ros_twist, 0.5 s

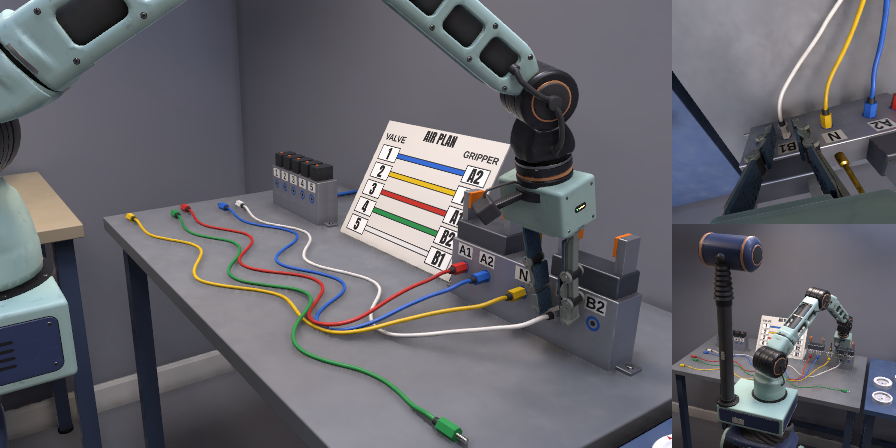R 660 -221 72, 26 1 -97, 0 100 1, 30. Base. Camera 17 -694 422, 52 80 -31, 84 -54 0

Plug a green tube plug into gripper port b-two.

twist: {linear: {x: -0.021, y: -0.003, z: 0.041}, angular: {x: 0.01, y: 0.02, z: -0.07}}
gripper: {position: 0.030}
cmd_vel: {linear: {x: 0.000, y: 0.000}, angular: {z: 0.000}}
